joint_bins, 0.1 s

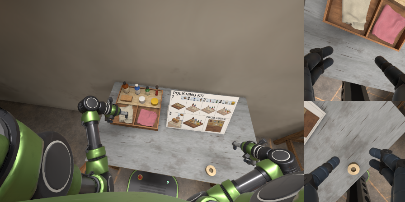R joints 54 -14 125 41 -105 88, 316 -429 219, 11 -16 -98, -69 -73 4, 53, tips 0 -36 146, 12 35 147, -12 35 147. L joints 24 -10 120 48 -105 97, 410 262 221, 12 -7 -99, 29 -95 10, 75, tips 0 46 146, 12 -46 147, -12 -46 147. Torso joints 786. Base. Camera 99 11 977, 52 8 -85, 16 -99 0

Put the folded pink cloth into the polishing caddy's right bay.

128 128 128 128 128 128 108 128 128 128 128 128 128 128 128 128 131 127 131 128 127 128 153 128 128 128 128 128 128 128 128 128 128 128 128 128
